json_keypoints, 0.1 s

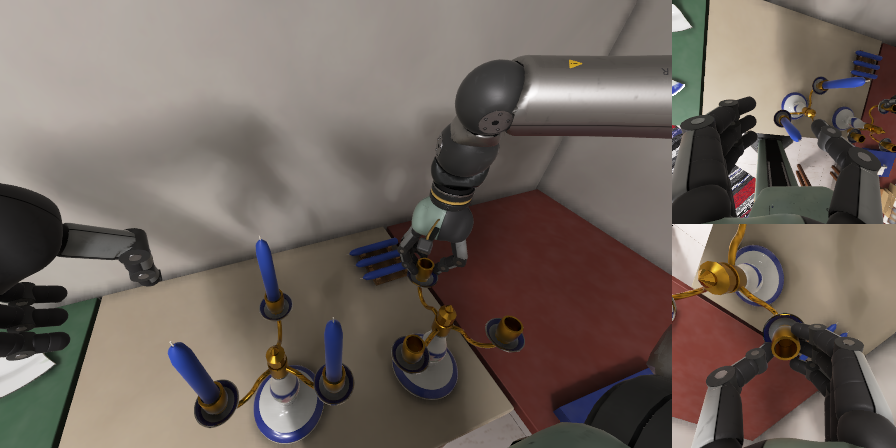R 413 -311 210, 1 1 -100, 75 66 1, 22, tips 0 -18 144, 23 17 146, 0 22 147, -23 13 144. L 351 120 402, 32 -13 -94, 9 -98 17, 64, tips 0 42 145, 23 -40 147, 0 -40 147, -23 -40 147. Base. Camera 133 -29 621, 71 -25 -66, -34 -94 0
{"right": {"points": [412.2, -312.6, 329.9, 397.1, -325.3, 209.6, 428.9, -297.5, 210.1], "thumb": [0.0, -18.2, 144.0], "index": [23.0, 17.0, 145.8], "middle": [0.0, 21.7, 147.0], "ring": [-23.0, 12.9, 143.9]}, "left": {"points": [312.7, 135.5, 514.4, 354.8, 78.7, 408.7, 346.9, 161.5, 394.7], "thumb": [0.0, 41.7, 145.0], "index": [23.0, -39.9, 146.6], "middle": [0.0, -40.4, 146.9], "ring": [-23.0, -39.8, 146.8]}, "base": [0.0, 0.0, 0.000]}

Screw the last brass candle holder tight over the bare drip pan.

{"right": {"points": [408.5, -312.5, 330.1, 389.1, -315.8, 210.0, 428.7, -306.5, 210.2], "thumb": [0.0, -19.2, 144.0], "index": [23.0, 18.0, 145.8], "middle": [0.0, 22.7, 147.0], "ring": [-23.0, 12.6, 143.8]}, "left": {"points": [312.5, 135.4, 514.4, 354.8, 78.4, 408.8, 346.8, 161.3, 394.6], "thumb": [0.0, 41.6, 145.0], "index": [23.0, -40.2, 146.7], "middle": [0.0, -40.7, 146.9], "ring": [-23.0, -39.3, 146.9]}}
